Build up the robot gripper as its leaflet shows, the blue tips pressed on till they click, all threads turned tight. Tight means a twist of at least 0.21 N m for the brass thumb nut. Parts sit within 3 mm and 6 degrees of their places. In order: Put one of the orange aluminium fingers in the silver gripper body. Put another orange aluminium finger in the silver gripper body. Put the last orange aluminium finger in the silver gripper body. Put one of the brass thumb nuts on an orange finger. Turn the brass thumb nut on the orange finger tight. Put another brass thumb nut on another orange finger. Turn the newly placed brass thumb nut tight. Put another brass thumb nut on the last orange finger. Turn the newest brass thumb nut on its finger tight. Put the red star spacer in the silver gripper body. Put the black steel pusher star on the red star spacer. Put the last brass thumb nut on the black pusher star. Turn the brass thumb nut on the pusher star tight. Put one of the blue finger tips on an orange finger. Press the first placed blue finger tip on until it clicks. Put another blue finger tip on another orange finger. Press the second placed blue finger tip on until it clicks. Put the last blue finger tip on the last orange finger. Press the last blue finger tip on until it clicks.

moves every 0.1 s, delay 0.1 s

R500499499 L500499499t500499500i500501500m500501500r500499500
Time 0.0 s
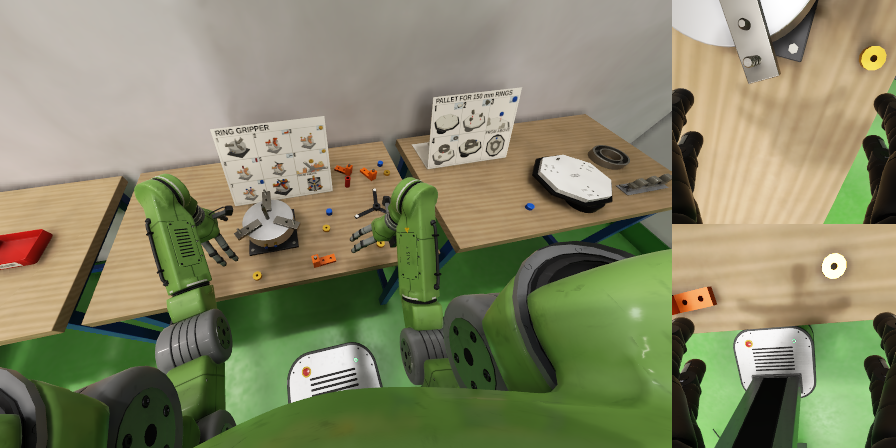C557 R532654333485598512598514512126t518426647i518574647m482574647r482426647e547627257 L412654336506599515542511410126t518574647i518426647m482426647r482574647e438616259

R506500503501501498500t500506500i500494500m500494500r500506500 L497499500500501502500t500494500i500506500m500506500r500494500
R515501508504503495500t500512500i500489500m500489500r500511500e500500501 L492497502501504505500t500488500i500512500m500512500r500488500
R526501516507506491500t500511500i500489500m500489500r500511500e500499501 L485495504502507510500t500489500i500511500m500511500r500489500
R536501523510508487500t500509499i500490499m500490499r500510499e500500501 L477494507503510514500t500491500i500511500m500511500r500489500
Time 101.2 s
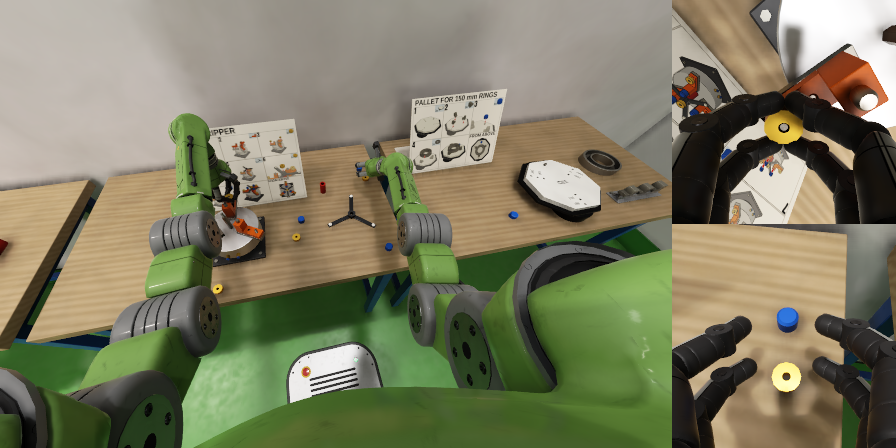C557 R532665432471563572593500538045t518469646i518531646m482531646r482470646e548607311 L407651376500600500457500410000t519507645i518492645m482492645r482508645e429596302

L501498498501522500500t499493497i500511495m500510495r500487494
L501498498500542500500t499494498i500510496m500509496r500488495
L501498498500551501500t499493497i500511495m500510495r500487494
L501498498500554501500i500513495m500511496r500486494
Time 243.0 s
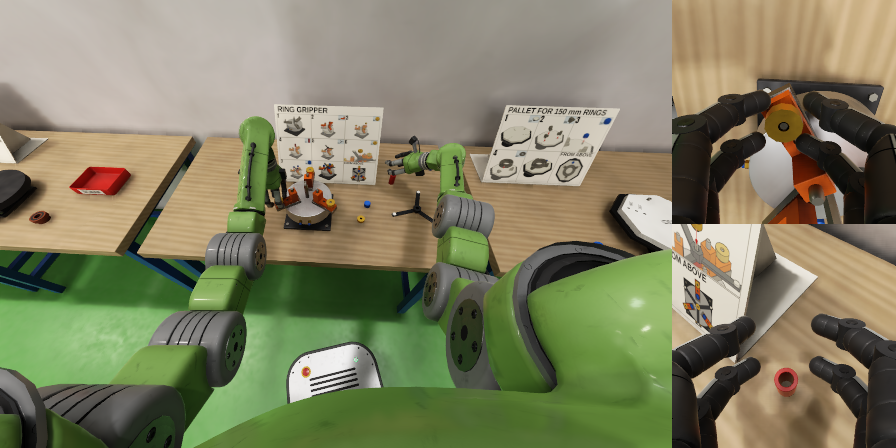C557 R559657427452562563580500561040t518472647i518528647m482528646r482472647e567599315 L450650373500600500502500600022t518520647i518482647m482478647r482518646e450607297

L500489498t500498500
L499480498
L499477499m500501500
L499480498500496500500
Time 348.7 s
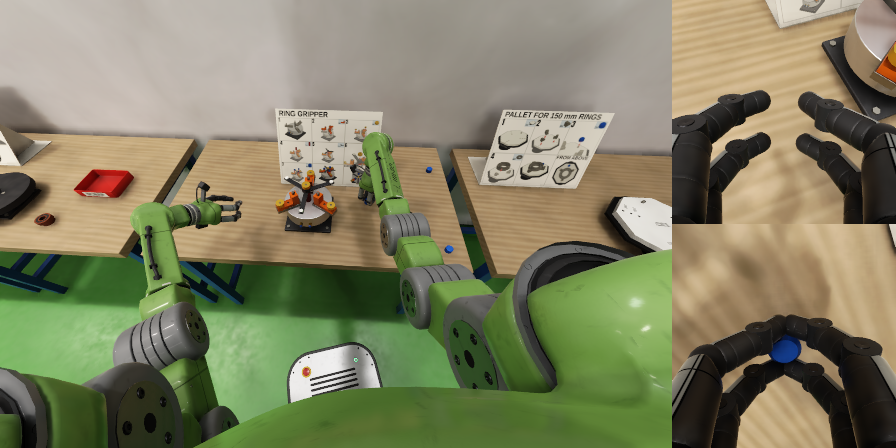C557 R532673393500600500554500584000t519497646i518506647m482504647r482495646e540613316 L413651367532564570591500458019t518518647i518482647m482482647r482518646e434602258

hold
R500496499
R500486499
R499476498
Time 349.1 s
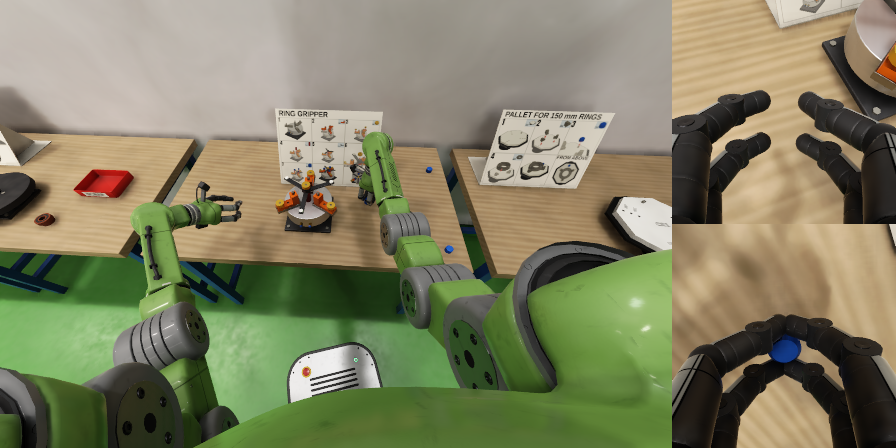C557 R532673393500600500554500584000t519497646i518506647m482504647r482495646e540613316 L413652367532564570591500458019t518518647i518482647m482482647r482518646e434602258

R494470496
R487469494t499524484i500465475m500465474r500535475
R473470491t499526482i500462472m500462471r500538472
R462473487t499527481i500460470m500461469r500539470
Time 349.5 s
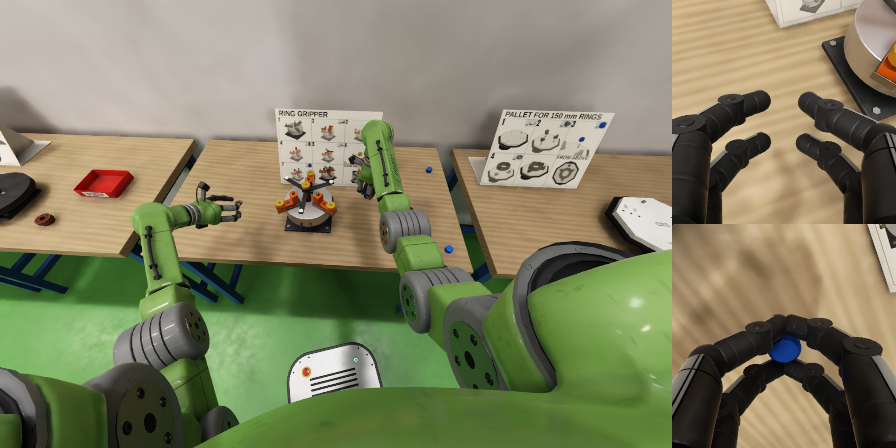C557 R530663393500600501555500584000t519497646i518506647m482504647r482495646e539610316 L413652367532564570591500458019t518518647i518482647m482482647r482518646e434602258

R457474486t499529480i500459468m500459467r500541468e479490497
R455475485r500542467e479490498
R455475485r500541467 Le500504501
R456475485t500528481i500459469m500460468r500540469
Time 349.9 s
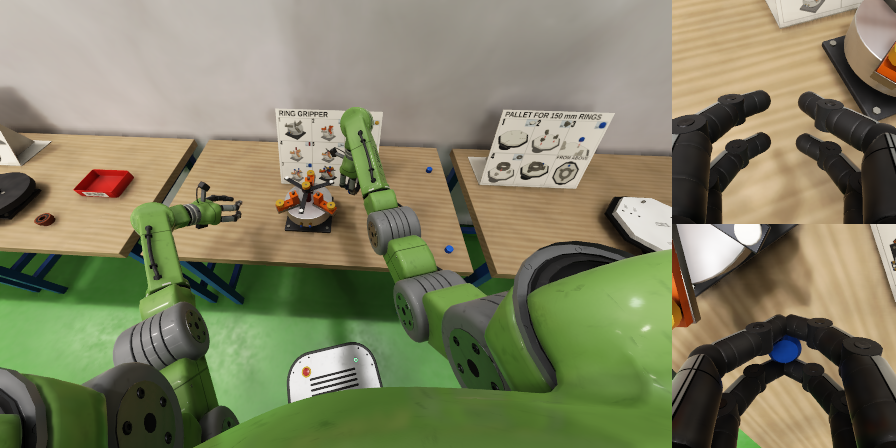C557 R514651388500600501554499584000t519497646i518506646m482504646r482495646e531606314 L413652367532564570591500458019t518518647i518482647m482482647r482518646e434602258

R457475486
R458476486500500500500
R463482487
R470489489500500500500
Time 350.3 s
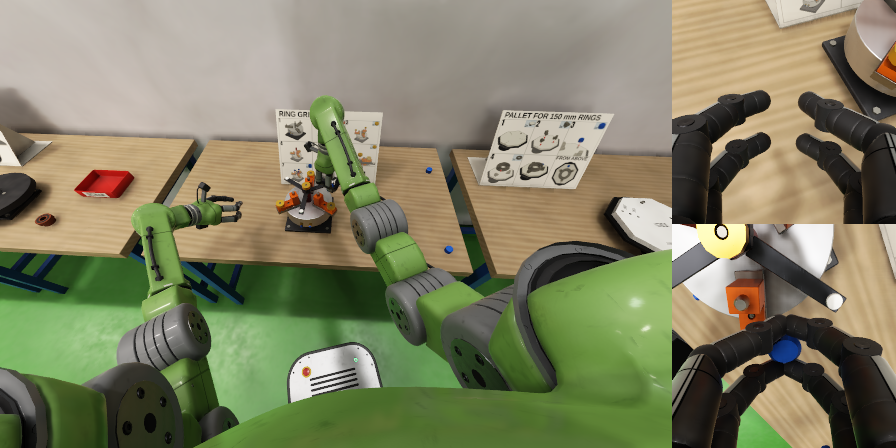C557 R493640381501600501554499584000t519497646i518506646m482504646r482495646e522599312 L413652367532564570591500458019t518518647i518482647m482482647r482518646e434603258

R483502493
R494512497
R500510499t499523485i500465476m500465475r500535476
Rt499520488i500469481m500469480r500531480
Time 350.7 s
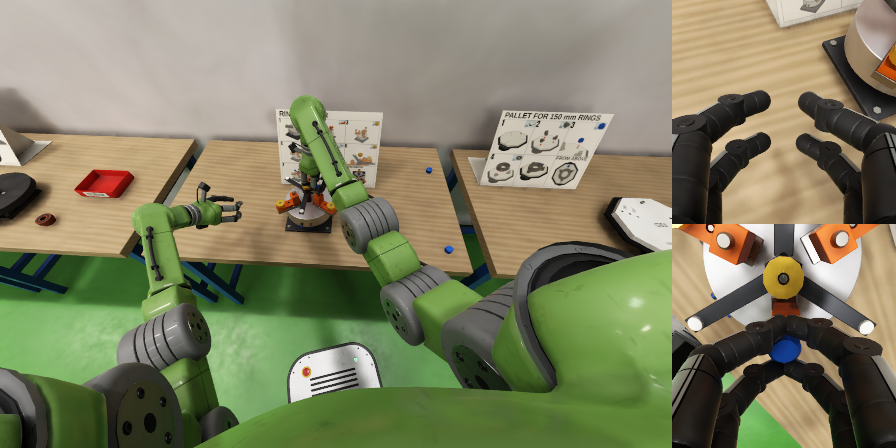C557 R485640379501600501555499584000t519497646i518506646m482504646r482495646e518597311 L413652367532564570591500458019t518518647i518482647m482482647r482518646e434604258

R502499499t499521487i500469480m500469479
Ri500468480
Rr500532479
hold
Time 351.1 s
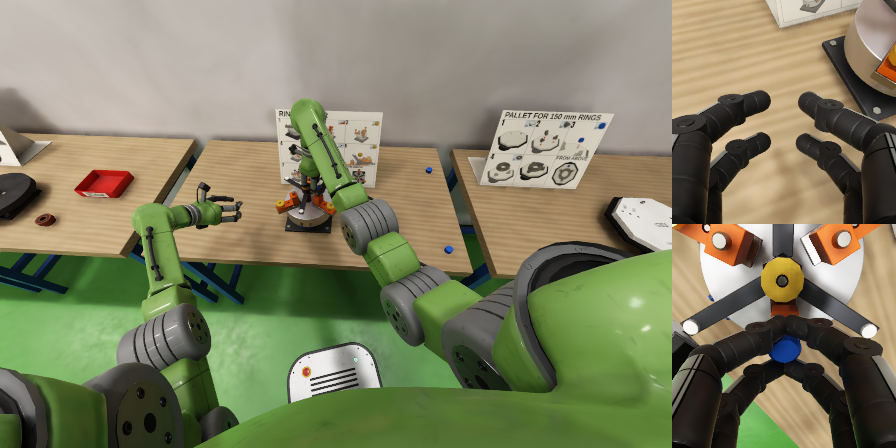C557 R484641378501600500555499584000t519497646i518506646m482504647r482495647e517598311 L413652367532564570591500458019t518518647i518482647m482482647r482518646e434603258

hold
R502499499
hold
hold
hold
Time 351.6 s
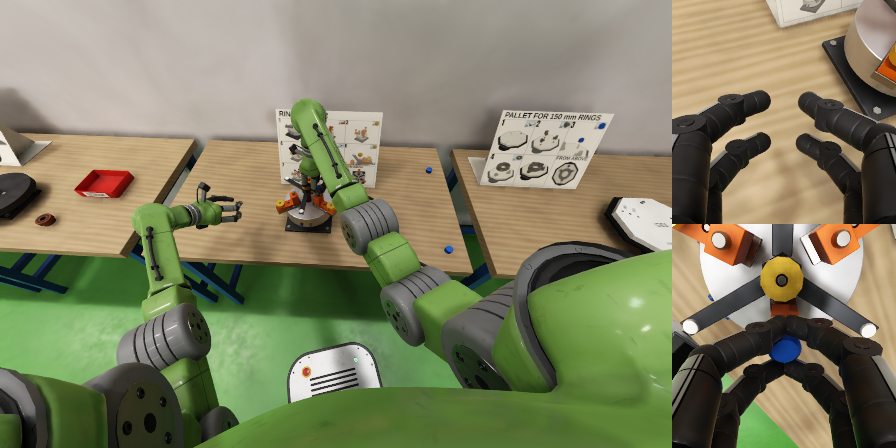C557 R484641379501600501555499584000t519497646i518506647m482504647r482495647e518598311 L413652367532564570591500458019t518518647i518482647m482482647r482518646e434603258

R501500499501500500500
R502502499
R502503499
R501503499
R501503499
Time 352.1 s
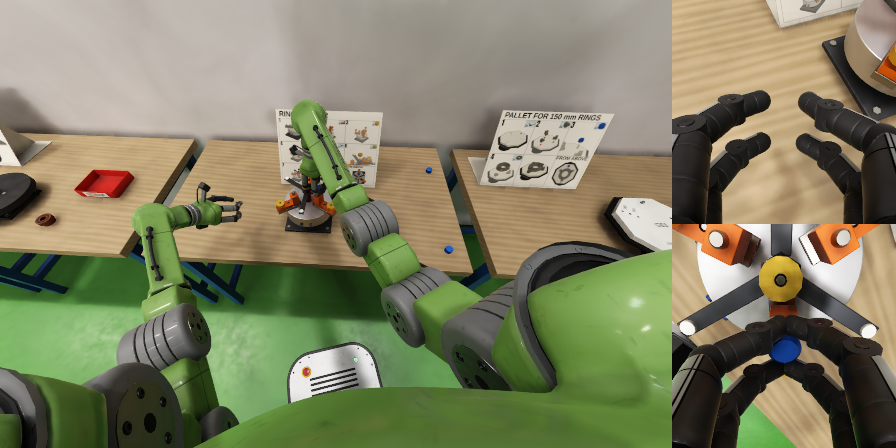C557 R485642379501600501554499584000t519497646i518506647m482504647r482495647e518599311 L413652367532564570591500458019t518518647i518482647m482482647r482518646e434603258

R501503499
R501502498
hold
Rt500523486i500466478m500467477r500533477
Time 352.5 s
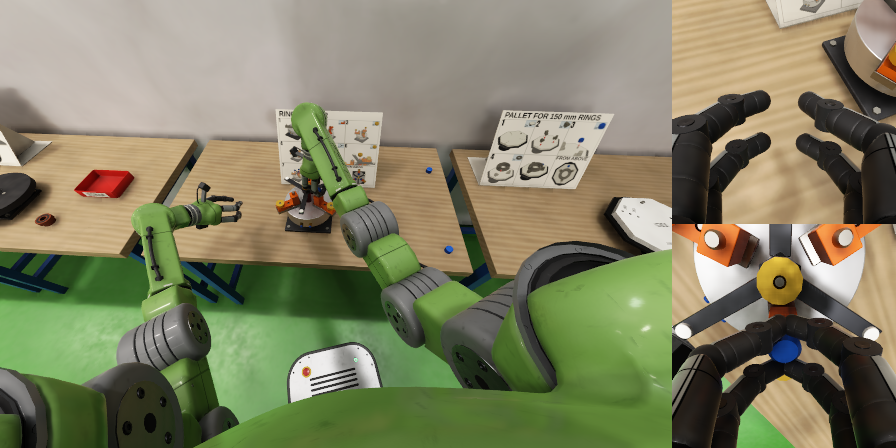C557 R485644379501600501555498584000t519497646i518506647m482504647r482495646e518600310 L413652367532564570591500458019t518518647i518482647m482482647r482518646e434603258

Ri500466477m500466476r500534477
hold
R501501499
R501503500t499524485i500465476m500465475r500535476e499506503 Le499499502
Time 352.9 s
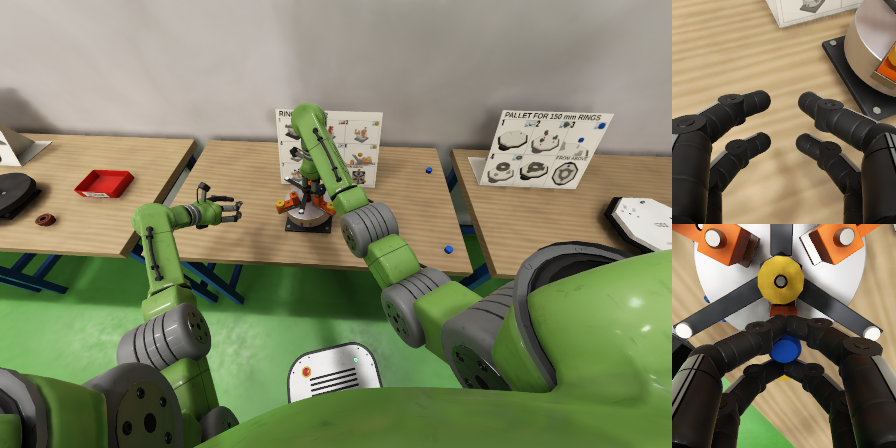C557 R485644379501600501555498584000t519497646i518506646m482504647r482495646e518600310 L413652367532564570591500458019t518518647i518482647m482482647r482518646e434603258

R501505500t499525484i500463474m500463473r500537474e499505501
R500506499t499528481i500460470m500460469r500540470e500503500
R500506499i500460469r500540469e500503500
R501507499i500460470e500506501 Le499501501
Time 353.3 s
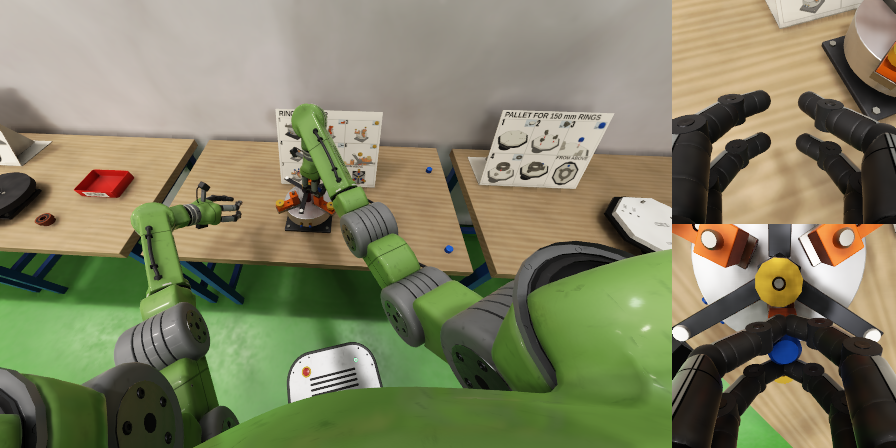C557 R485644379501600502555498584000t519497646i518506646m482504646r482495646e518601311 L413652367532564570591500458019t518518647i518482647m482482647r482518646e434602258

R501505499m500462470r500538471
Rr500539470
Rt500525483i500463472m500463471r500537472
Ri500462472
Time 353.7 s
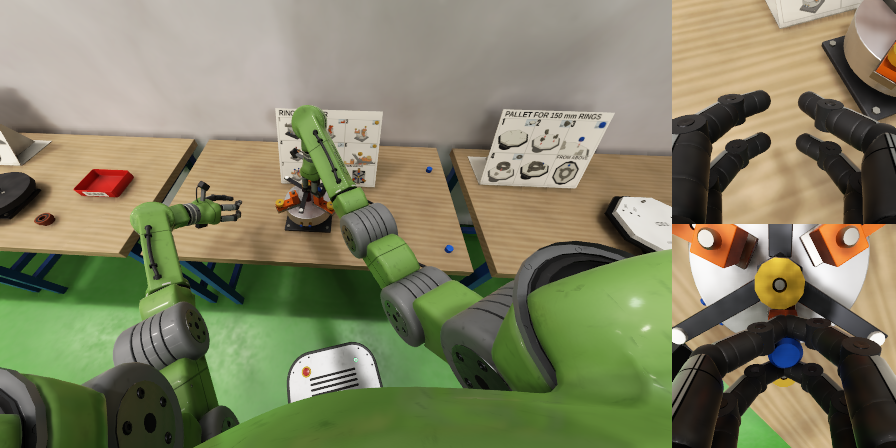C557 R485645379501600502555498584000t519499645i518505646m482503646r482496646e518601311 L413651367532564570591500458019t518518647i518482647m482482647r482518646e434602258

Ri500462472
Rt499517489i500472481m500474482r500527482
Rt499499497i500493494m500495495r500506495
Rt499486501i500510500m500512500r500489500
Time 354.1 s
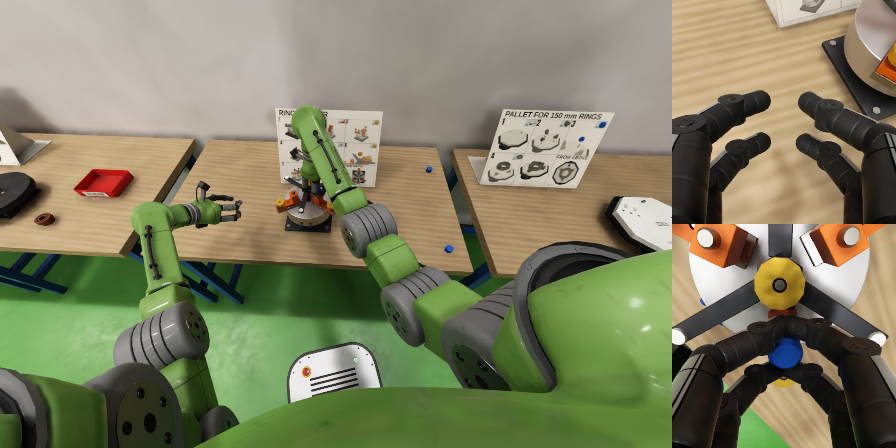C557 R485645379501600501555498584000t519499645i518505646m482503646r482496646e518601311 L413651367532564570591500458019t518518647i518482647m482482647r482518646e434602258

Rt499485502i500511501m500514502r500487501
Ri500513503m500514503
Ri500507501m500510502r500492501
Ri500502501m500503501r500497501
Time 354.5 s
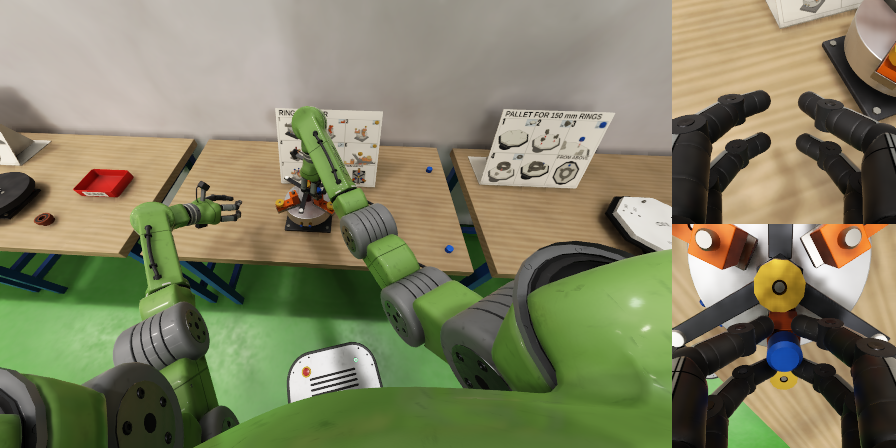C557 R484646379501600501555499584011t518486646i518513646m482512646r482487646e518602311 L413651367532564570591500458019t518518647i518482647m482482647r482518646e434602258

Rr500499500
Rm500499500
R502498499r500501500
R501492499i500500499
